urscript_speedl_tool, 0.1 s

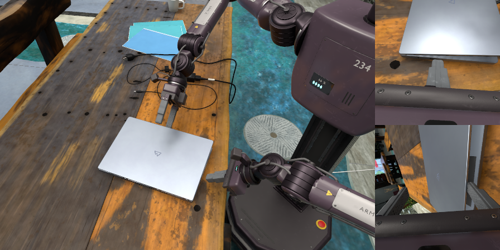R -62 634 599, -28 58 -77, 20 82 54, 110. L 88 692 426, -72 64 26, 34 0 94, 0. Camera 728, 2 73 68, 100 -2 0

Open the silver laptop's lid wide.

speedl(in_tool([-0.047, -0.017, 0.057, 0.00, 0.00, 0.00]), a=5) # right
rq_move(0) # right
speedl(in_tool([0.001, 0.005, -0.003, 0.00, 0.00, 0.00]), a=5) # left
rq_move(255) # left
